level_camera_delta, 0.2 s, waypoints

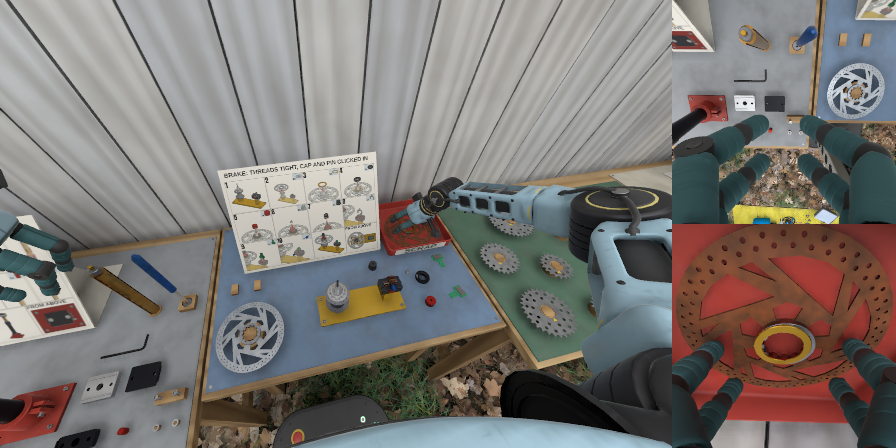R 243 605 535, -17 91 37, -93 -2 -38, 93, tips 18 -55 131, 19 54 131, -19 47 131, -19 -44 132. L -409 296 157, 0 100 0, 98 0 21, 24, tips 19 20 131, 19 -20 131, -19 -20 131, -19 20 131. Base. Camera 1395, 0 76 66, 100 0 0

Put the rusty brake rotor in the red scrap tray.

R500500500500500500510t501493500i500502500m500508500r500489500 L500500500500500500501t500500500i500500500m500500500r500500500 B500500500
